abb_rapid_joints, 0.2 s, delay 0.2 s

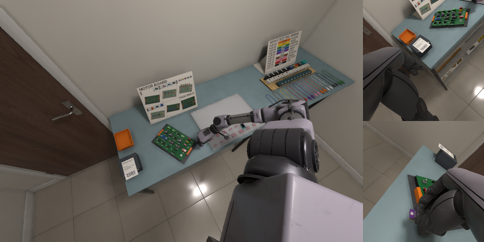R joints -44 55 102 108 -31 -85, 202 -403 77, 6 12 -99, 64 76 13, 1, tips 14 37 124, 21 57 126, 5 49 124, -12 43 56, -28 40 51. L joints 4 47 139 74 -100 -6, 346 279 370, -23 8 -97, -55 81 20, 96, tips 15 12 123, 26 -105 124, 5 -106 125, -16 -106 122, -40 -102 103. Torso joints 660. Base. Head -64 60. Camera 189 -60 936, 22 -45 -87, -90 -44 0
T_ROB_R: MoveAbsJ [-44.1,55.3,102.0,107.6,-30.7,-84.6], vmax, fine, tool0;
T_ROB_R: g_MoveTo 0.8;
T_ROB_R: Set_thumb [14.4,37.3,123.6];
T_ROB_R: Set_index [21.3,57.4,126.3];
T_ROB_R: Set_middle [5.0,48.7,124.5];
T_ROB_R: Set_ring [-11.8,43.1,56.0];
T_ROB_R: Set_little [-27.7,39.9,51.0];
T_ROB_L: MoveAbsJ [3.5,46.8,139.2,74.3,-100.0,-5.7], vmax, fine, tool0;
T_ROB_L: g_MoveTo 96.0;
T_ROB_L: Set_thumb [15.1,12.0,123.1];
T_ROB_L: Set_index [25.9,-105.5,124.4];
T_ROB_L: Set_middle [5.0,-106.2,125.3];
T_ROB_L: Set_ring [-16.1,-106.3,121.7];
T_ROB_L: Set_little [-39.7,-102.0,103.2];
Set_torso [659.8];
Set_base [0.0,0.0,0.0];
Set_head [-64.0,60.1];

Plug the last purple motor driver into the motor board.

T_ROB_R: MoveAbsJ [-45.7,42.3,108.5,63.2,-17.0,-35.8], vmax, fine, tool0;
T_ROB_R: g_MoveTo 0.0;
T_ROB_R: Set_thumb [20.5,67.4,109.5];
T_ROB_R: Set_index [19.3,30.3,112.3];
T_ROB_R: Set_middle [5.0,44.6,122.5];
T_ROB_R: Set_ring [-11.7,43.2,56.0];
T_ROB_R: Set_little [-27.5,39.9,50.9];
T_ROB_L: Set_thumb [15.0,12.0,123.1];
Set_base [-0.1,-0.1,0.0];
